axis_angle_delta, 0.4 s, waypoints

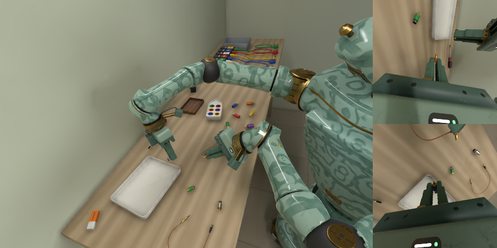R 609 -293 103, -19 21 -96, -14 96 24, 12. L 492 -239 98, 56 -58 -59, 23 -57 79, 5. Camera 692 239 634, -22 -76 -61, -92 36 -13

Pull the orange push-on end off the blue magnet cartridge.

right position: 6.5 -2.1 -5.6; rotation: -0.76 -0.65 0.00 15.7; gripper: 0.0
left position: 2.8 4.0 -5.7; rotation: 0.94 -0.21 -0.26 11.0; gripper: 0.0
